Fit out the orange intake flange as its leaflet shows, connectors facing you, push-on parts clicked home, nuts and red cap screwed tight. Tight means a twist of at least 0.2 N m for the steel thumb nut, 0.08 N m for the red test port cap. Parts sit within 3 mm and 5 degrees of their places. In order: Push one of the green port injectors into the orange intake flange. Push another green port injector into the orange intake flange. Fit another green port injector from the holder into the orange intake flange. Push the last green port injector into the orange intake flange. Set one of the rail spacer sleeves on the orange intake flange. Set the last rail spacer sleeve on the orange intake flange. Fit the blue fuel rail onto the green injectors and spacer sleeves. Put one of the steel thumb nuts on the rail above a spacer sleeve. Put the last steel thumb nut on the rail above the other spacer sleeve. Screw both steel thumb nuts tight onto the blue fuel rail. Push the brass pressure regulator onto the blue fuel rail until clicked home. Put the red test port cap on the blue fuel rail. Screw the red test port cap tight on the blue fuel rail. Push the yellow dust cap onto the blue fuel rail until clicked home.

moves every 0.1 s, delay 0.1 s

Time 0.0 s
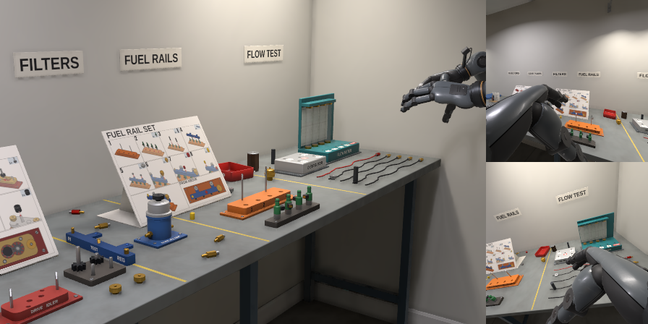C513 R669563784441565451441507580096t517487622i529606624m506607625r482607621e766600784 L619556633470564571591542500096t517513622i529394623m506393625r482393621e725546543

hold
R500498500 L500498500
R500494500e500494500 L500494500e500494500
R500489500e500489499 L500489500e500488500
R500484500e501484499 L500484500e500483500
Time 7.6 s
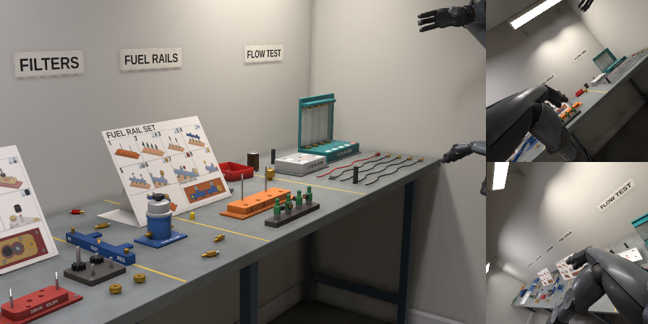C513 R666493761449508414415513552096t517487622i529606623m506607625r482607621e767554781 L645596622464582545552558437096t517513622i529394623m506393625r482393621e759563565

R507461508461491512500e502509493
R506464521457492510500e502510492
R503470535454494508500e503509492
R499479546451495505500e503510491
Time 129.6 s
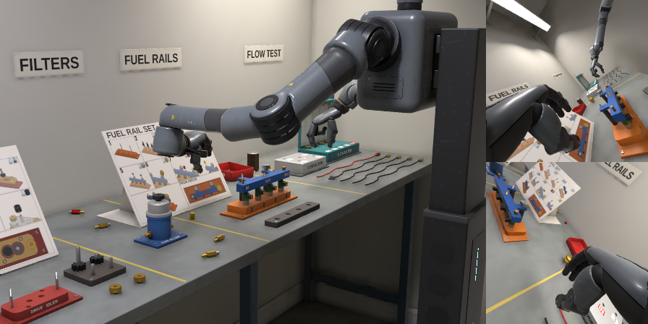C513 R577609782501600499401502513037t516520623i526574624m506574625r487541566e666504755 L471597670519579559475562425046t517485624i526422625m506422624r487460567e516552568

R519534521
R514537516
R510538511e491524504
R508532507e491522503
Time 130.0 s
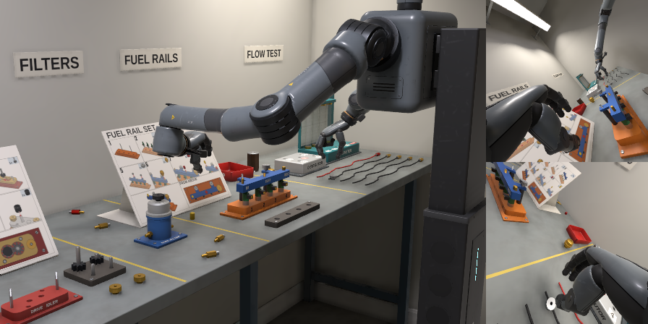C513 R586622791501600498401502513037t516520623i526574624m506574625r487541566e663511757 L471597670519579559475562425046t517485624i526422625m506422624r487460567e516552568

R505522505
R503512503
R501506501
hold
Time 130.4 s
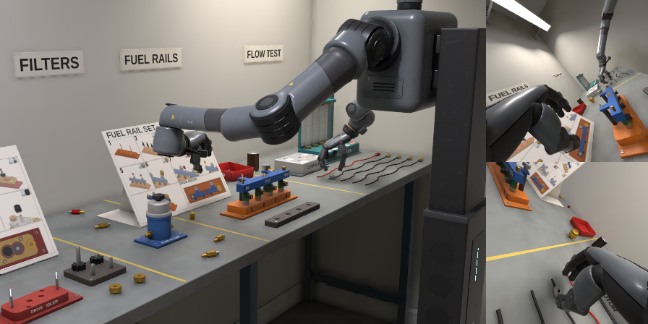C513 R588633793501600498401502512037t516520623i526574624m506574625r487541566e660519758 L471597670519579559475562425046t517485624i526422625m506422624r487460567e516552568

hold
R502507501
R503515501t501503500i500498500m500497500
R503517500t501505500i500496500m500495500
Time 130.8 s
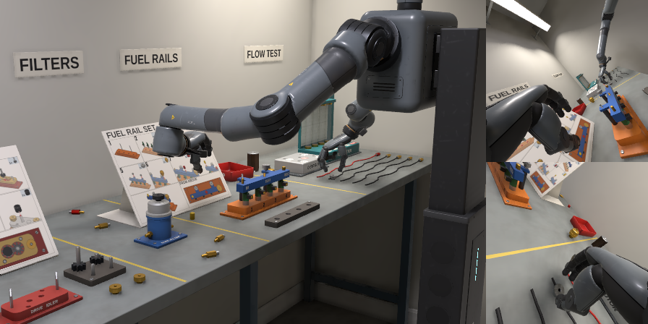C513 R588634793501600498401502512037t516520623i526574624m506574625r487541566e660520758 L471597670519579559475562425046t517485624i526422625m506422624r487460567e516552568

R501514501m500495500
R500508500t500504500i500496500m500494500
Rt500503500i500496500m500494500
Rt500503500i500496500m500494499
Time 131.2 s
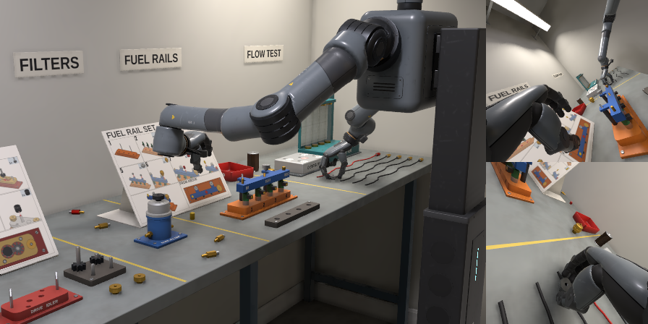C513 R589640793501600498401502512027t517525623i526570624m506568625r487541566e659525757 L471597670519579559475562425046t517485624i526422625m506422624r487460567e516552568

Rt500503500i500496500m500494499
Rt500498500i500496500m500499500
Ri500496500
Ri500496500
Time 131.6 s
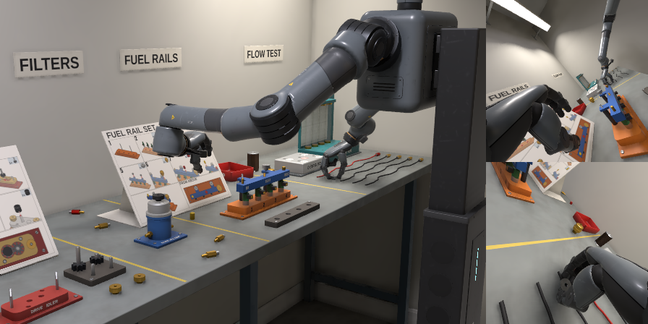C513 R589640793501600498401502512021t517526624i525565624m506563625r487541566e659525757 L471597670519579559475562425046t517485624i526422625m506422624r487460567e516552568

Rt500502500i500501500m500499500
R500498500t500507499i500499499m500497499r500500499
R499490498500498500500r500500497
R497479496500496500500t500505499i500497499m500497499
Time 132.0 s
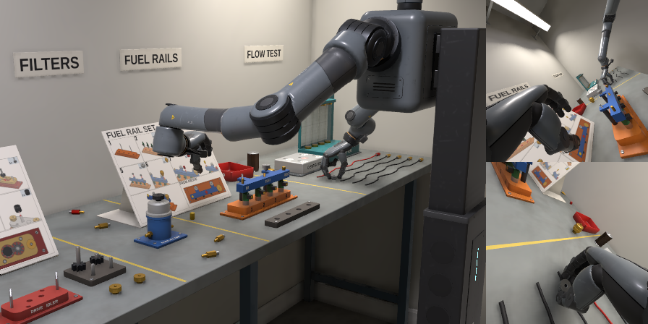C513 R589640793501600498401502512021t517526623i525564624m506563625r487541566e659525757 L471597670519579559475562425046t517485624i526422625m506422624r487460567e516552568

R494466493500493500500t500505499r500500497
R491457489500490500500t501506499i500496500m500496499r500500497
R488453486500488500500t501507498i500496499m500496498
R487454484500487500500t501508498m500495498r500500497
